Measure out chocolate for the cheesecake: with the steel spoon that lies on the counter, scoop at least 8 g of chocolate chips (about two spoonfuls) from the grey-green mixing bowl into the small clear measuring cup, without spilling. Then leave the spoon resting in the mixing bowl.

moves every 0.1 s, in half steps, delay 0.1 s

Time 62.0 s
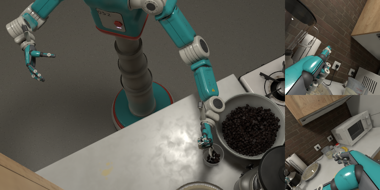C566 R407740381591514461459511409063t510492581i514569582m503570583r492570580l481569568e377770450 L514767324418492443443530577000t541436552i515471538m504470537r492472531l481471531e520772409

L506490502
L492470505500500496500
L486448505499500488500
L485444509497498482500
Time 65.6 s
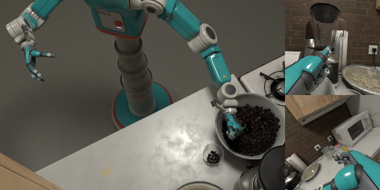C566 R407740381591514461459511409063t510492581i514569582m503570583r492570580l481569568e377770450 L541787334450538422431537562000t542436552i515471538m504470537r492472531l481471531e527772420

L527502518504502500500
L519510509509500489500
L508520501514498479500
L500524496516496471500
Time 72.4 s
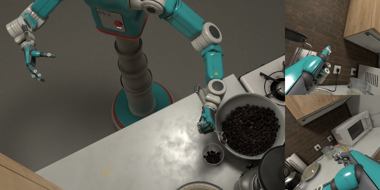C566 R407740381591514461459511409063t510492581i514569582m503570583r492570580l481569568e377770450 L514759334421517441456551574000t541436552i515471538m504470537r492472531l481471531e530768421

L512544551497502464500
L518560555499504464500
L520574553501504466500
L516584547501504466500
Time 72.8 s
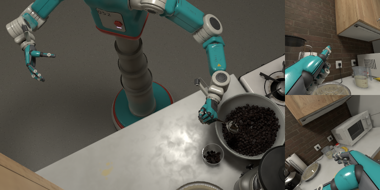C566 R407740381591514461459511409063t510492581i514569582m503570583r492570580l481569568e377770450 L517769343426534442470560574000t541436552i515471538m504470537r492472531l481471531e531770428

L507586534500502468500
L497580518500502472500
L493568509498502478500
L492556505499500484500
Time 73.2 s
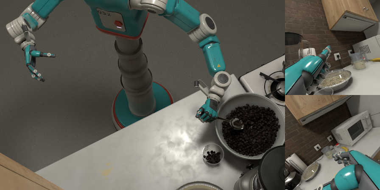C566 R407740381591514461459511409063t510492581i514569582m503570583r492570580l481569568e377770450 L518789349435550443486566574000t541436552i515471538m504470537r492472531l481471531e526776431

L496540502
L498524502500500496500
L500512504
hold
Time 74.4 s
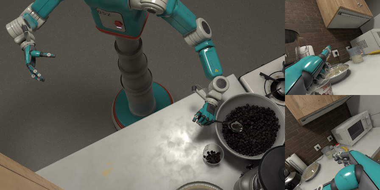C566 R407740381591514461459511409063t510492581i514569582m503570583r492570580l481569568e377770450 L518795349437552443488567574000t541436552i515471538m504470537r492472531l481471531e523778430

hold
hold
hold
Li500499497m500499497r499498498
Li500500501m500500501r500501502l500501502
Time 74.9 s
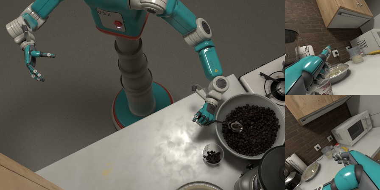C566 R407740381591514461459511409063t510492581i514569582m503570583r492570580l481569568e377770450 L518795349437552443488567574000t541436552i515471538m504470537r492472531l481471531e523778430

Li500498515m500500516r500501516l500501513
Li500484529m500486532r500491531l499491525
Li500478527m500476533r500478534l498484525
Li500479516l498482516
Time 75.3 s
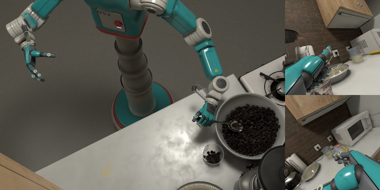C566 R407740381591514461459511409063t510492581i514569582m503570583r492570580l481569568e377770450 L518795349437552443488567574000t542437553i515470553m503471552r492474546l481473544e523778430

Lr499485509l498490505
Li501494501m500493502r499491503l499495501
hold
hold
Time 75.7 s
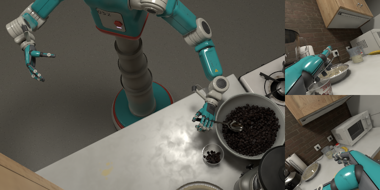C566 R407740381591514461459511409063t510492581i514569582m503570583r492570580l481569568e377770450 L518795349437552443488567574000t542437553i515449569m504447573r491451569l479456559e523778430

Lr500499500
hold
hold
hold
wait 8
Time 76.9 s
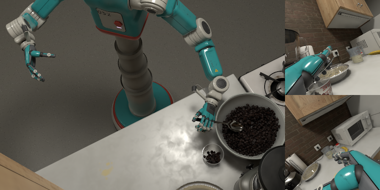C566 R407740381591514461459511409063t510492581i514569582m503570583r492570580l481569568e377770450 L518795349437552443488567574000t542437553i516447569m503445574r491448570l479455560e523778430

hold
L506490504
L518480503
L525470506
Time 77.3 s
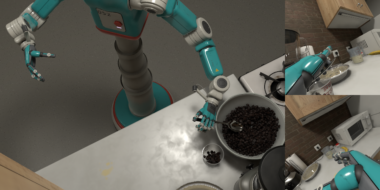C566 R407740381591514461459511409063t510492581i514569582m503570583r492570580l481569568e377770450 L519794349437552443488566574000t542437553i516447569m503445574r491448570l479455560e524778430

L521466510
L513456517e517486519
L502442526e521482533
L491434537
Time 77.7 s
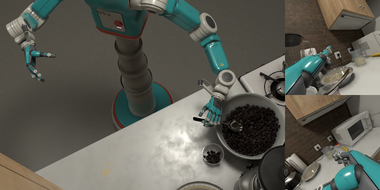C566 R407740381591514461459511409063t510492581i514569582m503570583r492570580l481569568e377770450 L523786351437552443488566574000t542437553i516447569m503445574r491448570l479455560e528775433

L482434548
L478442556
L477450564
L477460566
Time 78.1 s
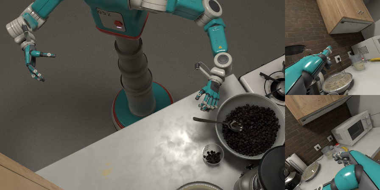C566 R407740381591514461459511409063t510492581i514569582m503570583r492570580l481569568e377770450 L519774361437552443488566574000t542437553i516447569m503445574r491448570l479455560e532769444

L479472562
L485484543
L494492521
hold
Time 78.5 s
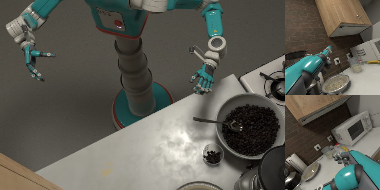C566 R407740381591514461459511409063t510492581i514569582m503570583r492570580l481569568e377770450 L516769372437552443488567574000t542437553i516447569m503445574r491448570l479455560e531765456

hold
hold
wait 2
L500500502
L500502502
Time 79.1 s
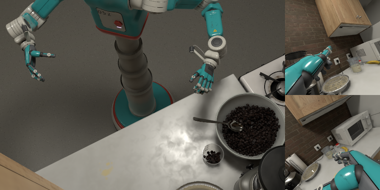C566 R407740381591514461459511409063t510492581i514569582m503570583r492570580l481569568e377770450 L516769372437552443488567574000t542437553i516447569m503445574r491448570l479455560e531765457

hold
hold
hold
L500498504
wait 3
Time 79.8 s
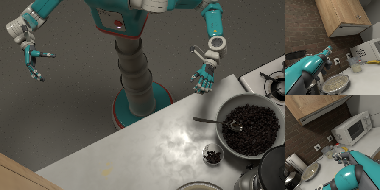C566 R407740381591514461459511409063t510492581i514569582m503570583r492570580l481569568e377770450 L516769372437552443488567574000t542437553i516447569m503445574r491448570l479455560e531765457

hold
hold
hold
hold
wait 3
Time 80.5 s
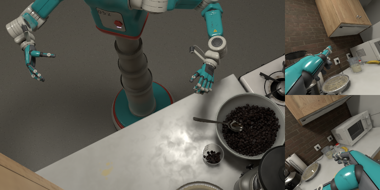C566 R407740381591514461459511409063t510492581i514569582m503570583r492570580l481569568e377770450 L516769372437552443488567574000t542437553i516447569m503445574r491448570l479455560e531765457

hold
hold
hold
hold
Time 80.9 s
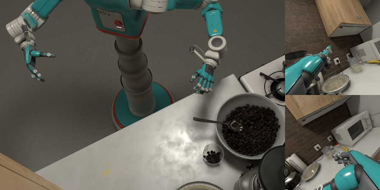C566 R407740381591514461459511409063t510492581i514569582m503570583r492570580l481569568e377770450 L516769372437552443488567574000t542437553i516447569m503445574r491448570l479455560e531765457

hold
hold
hold
hold
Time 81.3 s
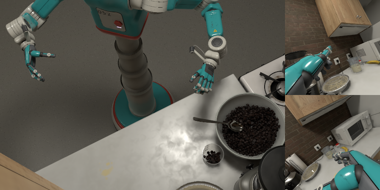C566 R407740381591514461459511409063t510492581i514569582m503570583r492570580l481569568e377770450 L516769372437552443488567574000t542437553i516447569m503445574r491448570l479455560e531765457

done
